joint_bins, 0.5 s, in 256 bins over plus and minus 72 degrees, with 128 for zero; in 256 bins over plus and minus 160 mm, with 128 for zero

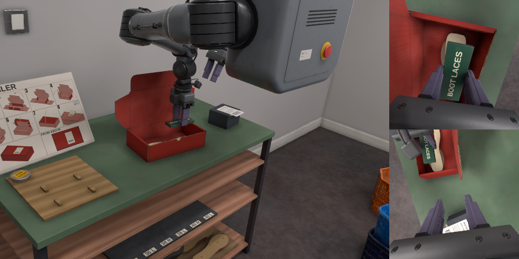R joints 90 58 -101 102 -63 13 -131, 488 -251 241, 3 38 -93, 100 -7 0, 40. L joints 79 -1 -108 77 -71 -7 -107, 433 -49 111, 0 0 -100, -100 9 0, 40. Torso joints 461. Base. Camera -555 872 707, 63 -65 -42, -68 -73 9

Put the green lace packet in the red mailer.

128 128 128 128 128 128 128 110 118 124 120 113 138 126 119 103 128 128 128 128
